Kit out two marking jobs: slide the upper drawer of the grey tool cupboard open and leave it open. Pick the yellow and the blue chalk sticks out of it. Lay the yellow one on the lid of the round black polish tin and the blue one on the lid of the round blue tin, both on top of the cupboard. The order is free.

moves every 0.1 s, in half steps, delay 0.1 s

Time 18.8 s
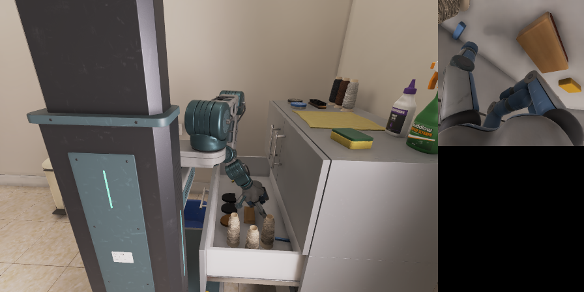C522 R554658457556582514495486599123t500407657i486500621m500549657r523500595e512539467

hold
hold
hold
hold
hold
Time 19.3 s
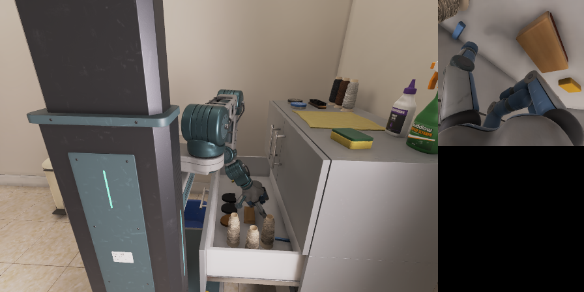C522 R554658457556581514495486599123t500407657i486500621m500549657r523500595e510537460

hold
R512504488
R522508476
R531510468
R535510467
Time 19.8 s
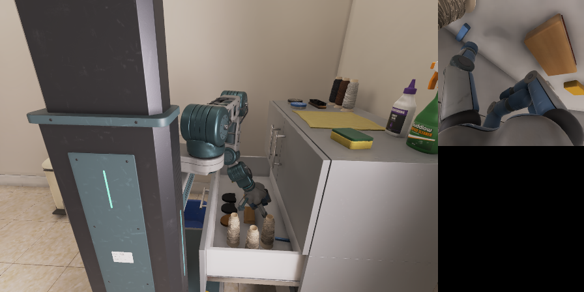C522 R558660453556582514495486599123t500407658i486500621m500549657r523500595e515538457

R534512465
R530514466
R524518475
R519522482
R510524488
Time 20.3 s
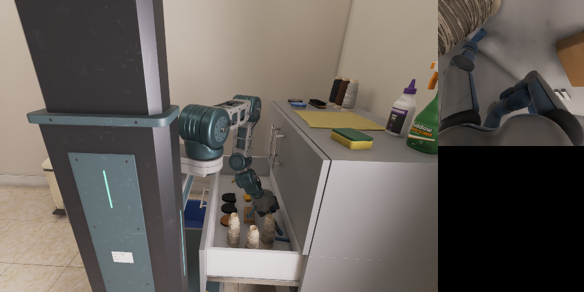C522 R565664446556582514495486599123t500407657i486500621m500549657r523500595e526542449

R505522495
R502512498
R500504500
hold
Rt500499500
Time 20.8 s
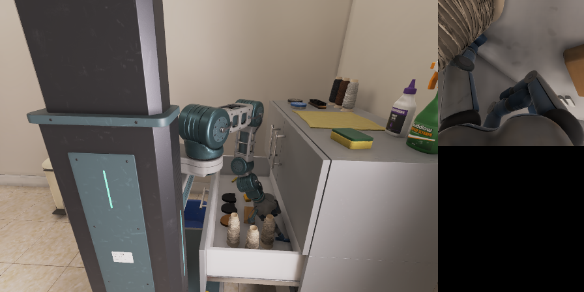C522 R566667445556582514495486599124t500406657i486500621m500549657r523500595e527544449

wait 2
R500504500t500501500
hold
Rt500502500
hold
Rt500502501
hold
